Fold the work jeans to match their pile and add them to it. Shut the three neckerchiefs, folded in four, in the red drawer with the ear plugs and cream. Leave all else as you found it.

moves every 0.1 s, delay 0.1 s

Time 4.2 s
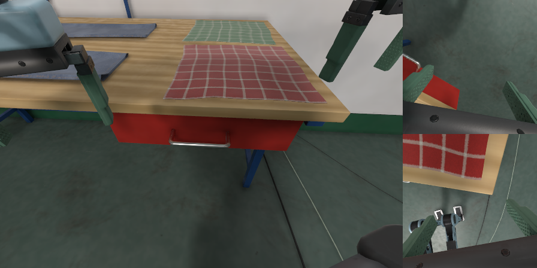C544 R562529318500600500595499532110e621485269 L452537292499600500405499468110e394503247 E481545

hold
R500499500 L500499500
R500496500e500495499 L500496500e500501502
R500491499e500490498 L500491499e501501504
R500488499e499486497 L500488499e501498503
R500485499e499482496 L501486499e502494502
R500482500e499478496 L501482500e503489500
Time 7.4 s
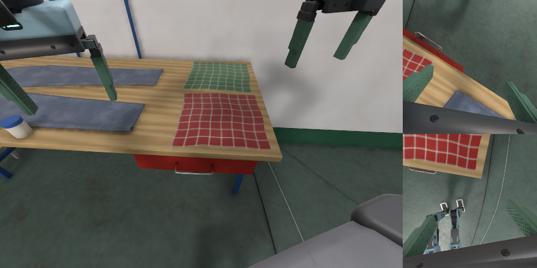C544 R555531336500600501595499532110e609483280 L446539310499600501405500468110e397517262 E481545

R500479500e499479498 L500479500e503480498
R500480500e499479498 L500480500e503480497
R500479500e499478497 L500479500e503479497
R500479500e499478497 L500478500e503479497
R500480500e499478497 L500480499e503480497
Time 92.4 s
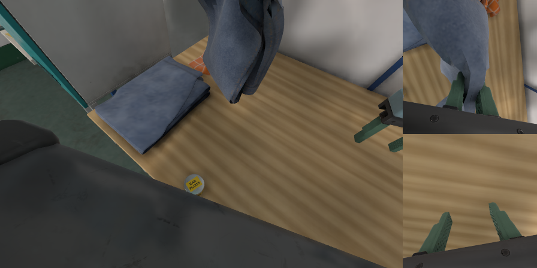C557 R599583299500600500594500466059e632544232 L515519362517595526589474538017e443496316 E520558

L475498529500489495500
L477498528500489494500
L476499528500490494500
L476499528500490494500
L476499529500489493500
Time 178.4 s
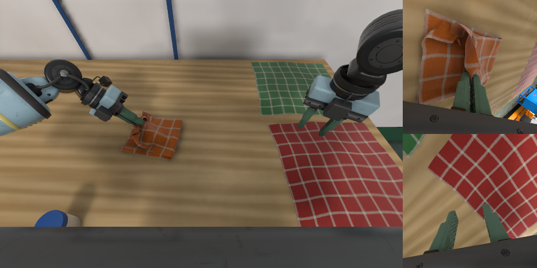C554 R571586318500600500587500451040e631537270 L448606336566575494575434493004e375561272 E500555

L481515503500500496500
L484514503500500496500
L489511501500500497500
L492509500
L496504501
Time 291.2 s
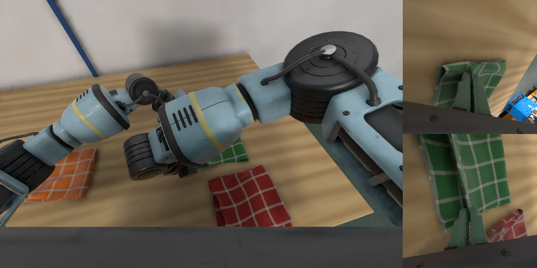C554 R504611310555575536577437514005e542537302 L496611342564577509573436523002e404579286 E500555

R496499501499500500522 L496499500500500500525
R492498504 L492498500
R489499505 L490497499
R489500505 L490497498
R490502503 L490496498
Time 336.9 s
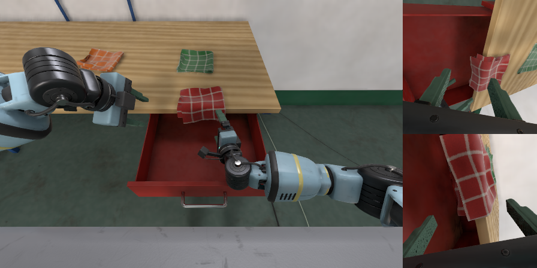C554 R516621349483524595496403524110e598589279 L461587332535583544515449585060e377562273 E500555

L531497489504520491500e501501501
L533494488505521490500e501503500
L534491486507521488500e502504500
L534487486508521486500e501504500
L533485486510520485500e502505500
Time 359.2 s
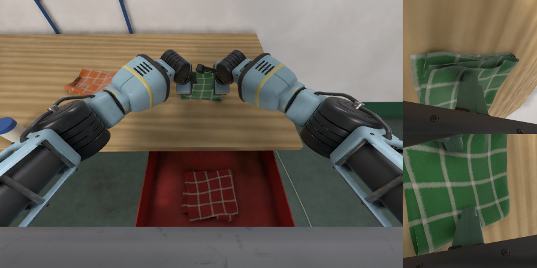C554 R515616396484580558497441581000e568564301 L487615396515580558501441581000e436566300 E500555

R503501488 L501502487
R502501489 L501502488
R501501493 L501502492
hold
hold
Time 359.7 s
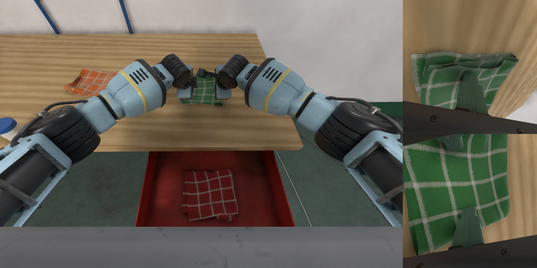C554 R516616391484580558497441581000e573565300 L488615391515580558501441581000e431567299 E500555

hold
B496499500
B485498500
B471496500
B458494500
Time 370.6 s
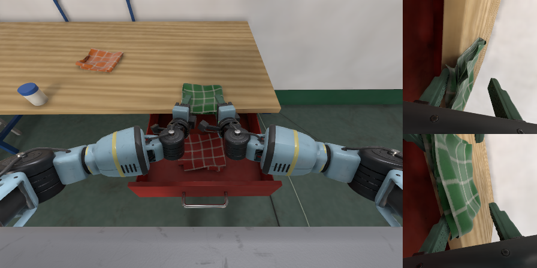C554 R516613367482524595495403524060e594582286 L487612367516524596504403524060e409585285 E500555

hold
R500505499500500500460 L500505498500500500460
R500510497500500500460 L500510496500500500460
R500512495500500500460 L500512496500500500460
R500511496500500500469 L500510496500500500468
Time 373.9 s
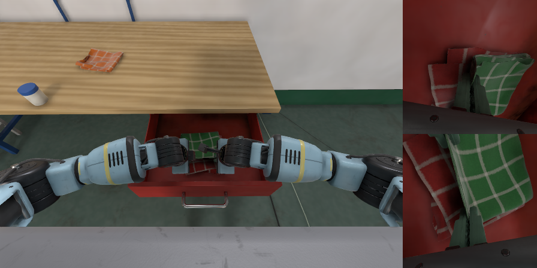C554 R516648327482591537502462593003e597585283 L487647327517591538496462593003e406589280 E500555

hold
R501497496495500500521 L500497496495500500521
R501494492490499499500 L500494492490501500500e500492507
R500494491488499499500 L500494491488501500500e501491508
R500497491488499500500 L500497491488501500500
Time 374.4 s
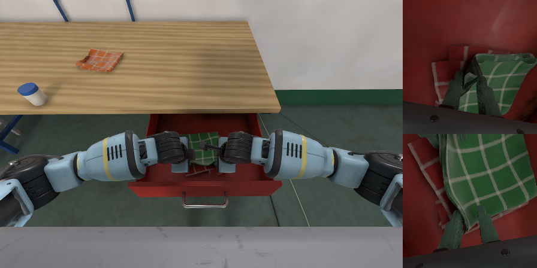C554 R516646325483595526501474596024e597583284 L487645324517595527497473596024e406587282 E500555

R500498490489499500500 L501498490488501500500
R500497490489499500500 L500497491489501500500
R499494491489498500500e497492506 L500494491489501500500
R500491491489498500500 L500491491489501500500
R500488494492499500500 L500487494492501500500
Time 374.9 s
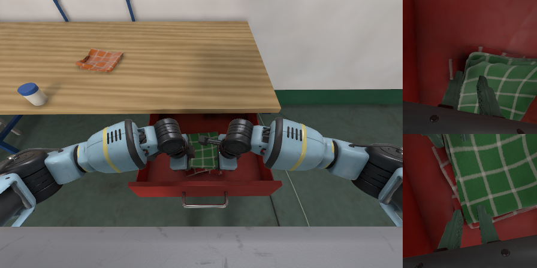C554 R516643320482598505499494600024e596580287 L487642319517598506498495600024e408585284 E500555

R500485498495500500500 L501484498495501500500
R500482500497500499500 L501482500
R501482501 L500482500499500500500
R500482501 L499482501499500500500
R500484501499500500500 L499484502499500500500
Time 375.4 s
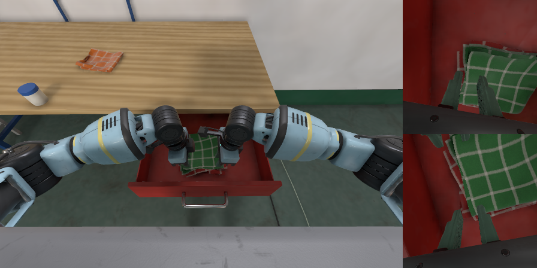C554 R516634319483599500499499600024e596576289 L487633319517598501499500600024e408581287 E500555

R500490501 L500490501
hold
hold
hold
R501490501501500500476 L499490501501500500476
R503478502503500500500 L498478503502500500500
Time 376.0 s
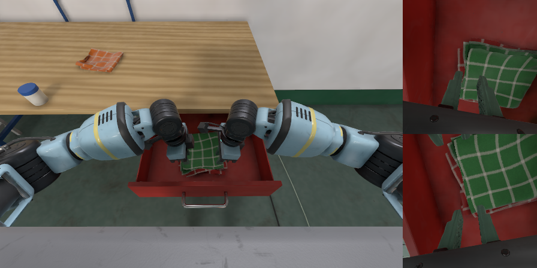C554 R516631320483599500499500600024e596574290 L487630319518598500499500600023e407579288 E500555

R503468506504500500500 L496468507504499500500
R503464511505500500500 L495464511505499500500
R501463518506501500500 L495463518506500500500
R500465523507501500500e499479509 L496467523507500501500e499479510
R498471529509500500500 L497472531508500501500
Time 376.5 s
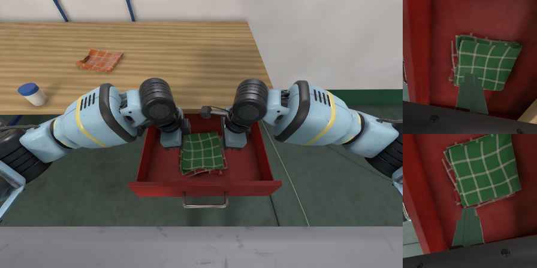C554 R517613326483598509500491600000e598565293 L484612326518598510498491600000e405570292 E500555

R497478534509499499500 L498478537509500500500
R496482537508499499500 L499482540509500500500
R496485537508500500500 L498486540508501500500
R497487539508500500500 L499488542508501500500
R496489540508500500500 L499490542508500501500
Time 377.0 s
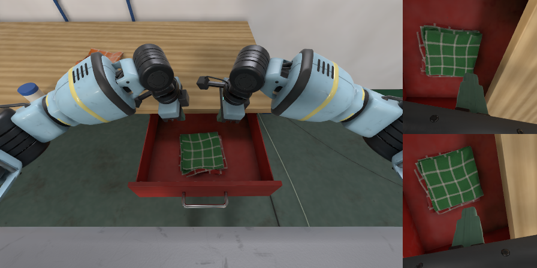C554 R516602345483596524499475597000e592559298 L483601346517595524499475597000e409563296 E500555

R496493540508500500500 L499493544508500500500
R497497540508499500500 L500497543508500500500
R497499541508499501500e486495506 L500500544508501500500
R497501542508500501500 L501501544508501500500e517493506
R497502541507500501500 L501502543507501499500e519493506
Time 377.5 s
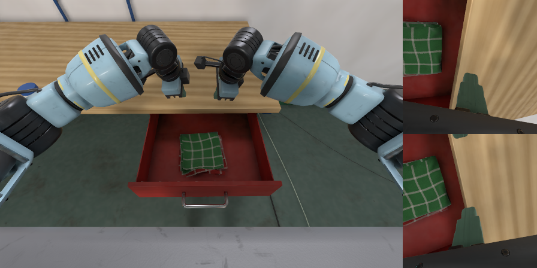C554 R514599367482591537498462592000e583556301 L483598370517591537501462593000e418559300 E500555

R497503541507499501500 L502502542507501499500
R498505536506499500500 L502505537506500499500
R498505531506500500500 L502505532506500500500
R498504523505500501500 L501505523505500500500
R499503515 L502503515
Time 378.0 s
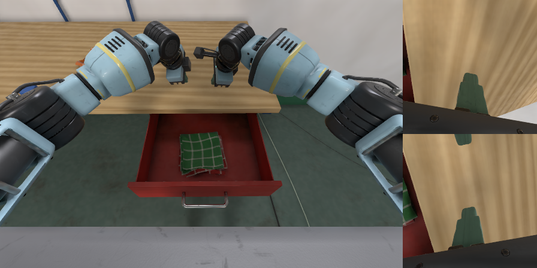C554 R513601387482586547497452588000e572556303 L483600390518587547501452588000e430558302 E500555

R500502507502500500500 L501502508502500500500
R500500502
hold
hold
L500500500
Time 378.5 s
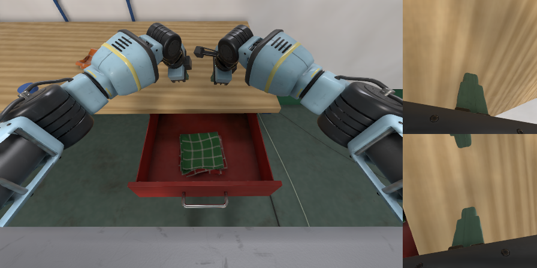C554 R513601390481585549497450587000e571556303 L484601393518585549501450587000e432557302 E500555

hold
B501501500
B502503500
B502505500
B503508500
B505511500
B506514500
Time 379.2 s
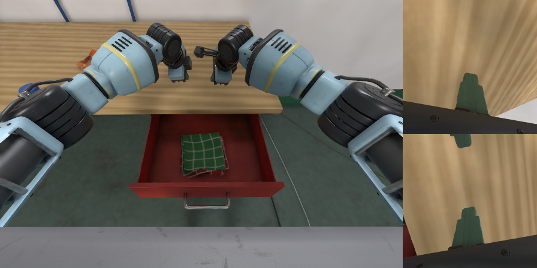C554 R513601390481585549497450586000e570556304 L484601393518585549501450587000e431557303 E500555

B507516500
B508519500
B509521500
B510523500
B511525500
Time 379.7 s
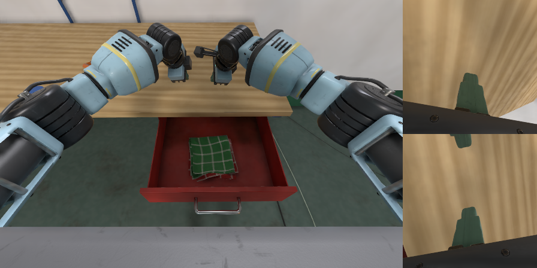C554 R513601390481585549497450587000e570556304 L484601393518585549501450587000e431557303 E500555

B512528500
B513530501
B514531501
B514532500
B515535500
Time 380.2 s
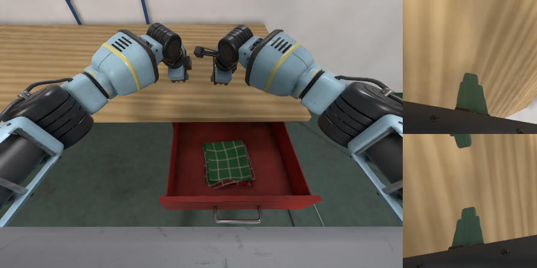C554 R513601390481585549497450587000e569556304 L484601393518585549501450587000e430557303 E500555

B515536500
B516537500
B516537500
B517538500
B517539500
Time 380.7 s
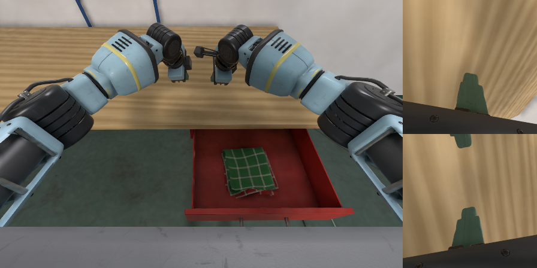C554 R513601390481585549497450587000e569556304 L484601393518585549501450587000e430557303 E500555

B517540501
B517539501
B517539500
B517539500
B517539500
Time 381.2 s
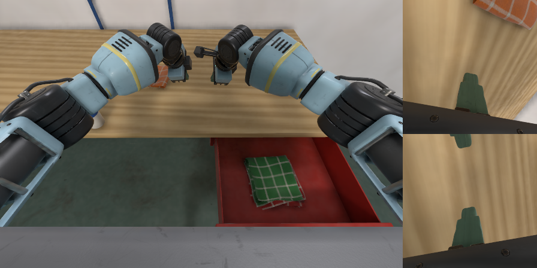C554 R513601390481585549497450587000e569556304 L484601393518585549501450587000e429557303 E500555

B516538500
B516537500
B516536500
B515535500
B514534500
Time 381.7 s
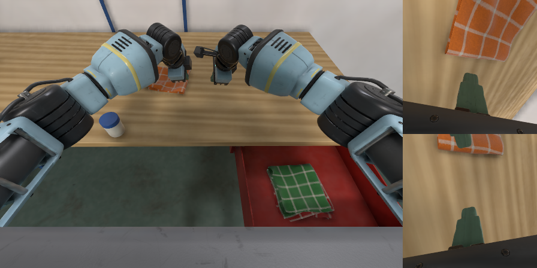C554 R513601390481585549497450587000e569556304 L484601393518585549501450587000e430557303 E500555

B514532501
B513530501
B513529500
B512526500
B510524500
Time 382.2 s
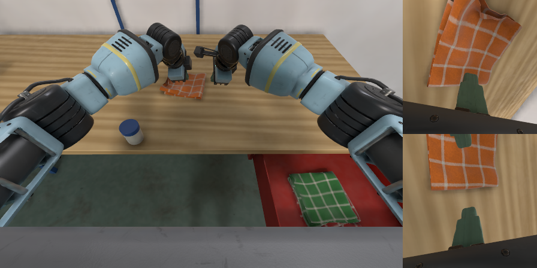C554 R513601390481585549497450587000e570556304 L484601393518585549501450587000e431557303 E500555

B509522500
B508520500
B508517500
B507515500
B505512500
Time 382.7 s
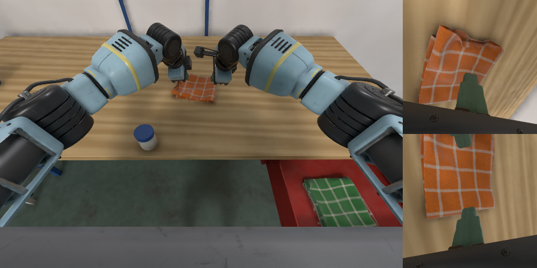C554 R513601390481585549497450587000e571556303 L484601393518585549501450587000e431557303 E500555

B504509500
B503507500
hold
B500501500
hold
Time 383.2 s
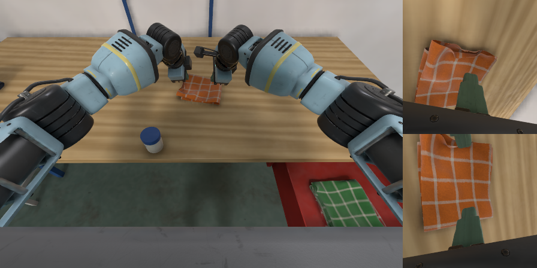C554 R513601390481585549497450587000e571556303 L484601393518585549501450587000e432557302 E500555

hold
hold
R500506502500498500500 L502505502500499499500
R501511503501497500500 L504511504501499499500
R501515504502496500500 L506515505502499498500
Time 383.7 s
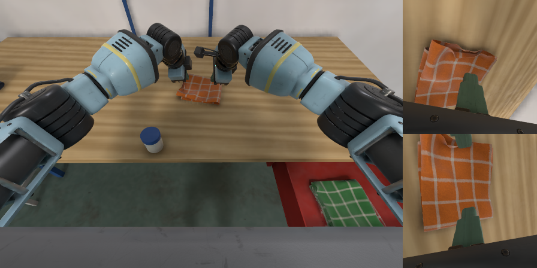C554 R513603390480585548496450586000e571557303 L484602394518585549500450587000e434558302 E500555

R501517504502495500500 L506516506502498498500
R500518504502494500500 L506518506502498498500
R501517505502494500500 L507517506502498497500
R501514504501495500500 L505513505
R500511503501497500500 L504511504501499499500
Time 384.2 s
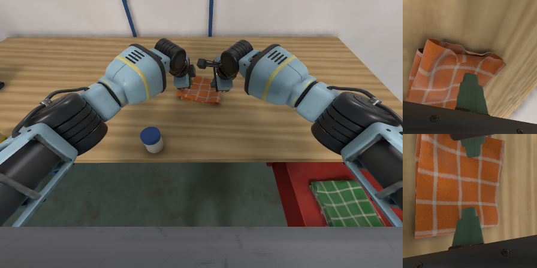C554 R514612392476584549487447584000e569562302 L487611397520583553495447585000e439562301 E500555

R500508502501498500500 L503508503501499499500
R500508501501498499500 L503507503501499499500
R500505501501498500500 L502505502
R500504501 L502504501501500499500
hold
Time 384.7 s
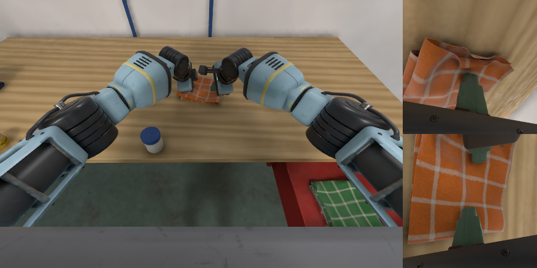C554 R514616393474583549483446582000e568563301 L489615399521581554493446584000e442563301 E500555

hold
hold
hold
R501502498 L500503497
R502502495 L501503493499499500500
R503502493500499499500 L502503489
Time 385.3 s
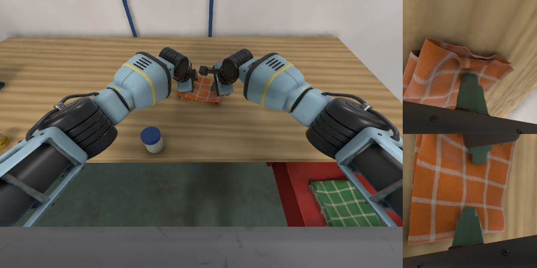C554 R514616393474583550483445582000e570564301 L489615398521581555493445583000e440564301 E500555

R504502491 L502503486
R504502491 L501503486499499500500
R503501491 L502503486
R503501491 L502503486
R503502491 L501503486499499500500
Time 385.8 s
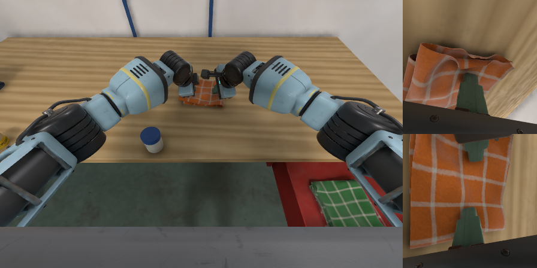C554 R515616388474583550482445582000e576565300 L491615391521581555492446584000e433567299 E500555

R503501491 L502503485
R503501491499499500500 L502503485
R503501492 L502503487500499501500e491501499
R503501493 L501503489
R503501495 L501503491499499500500
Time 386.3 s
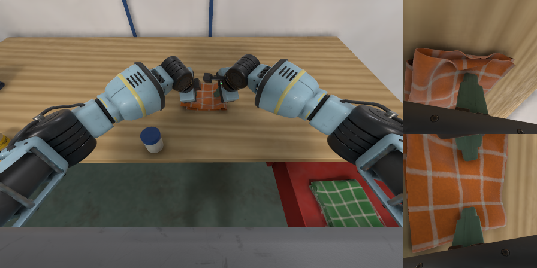C554 R517616384473583549482446582000e582566298 L492614384519581556491445583000e428569298 E500555

R501501497 L501503493
L500503496
hold
hold
B500499500
B499497500
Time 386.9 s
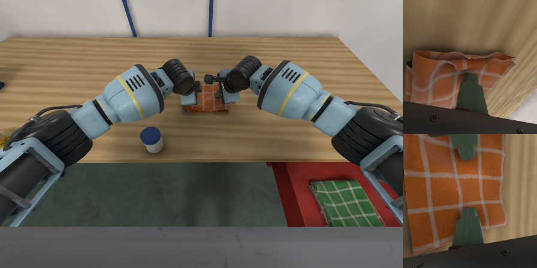C554 R517616383473583549481446582000e583566298 L493614382519581556490445583000e427569298 E500555

B497495500
R501501499 B496492500
B495489500
B494486500
B493483500
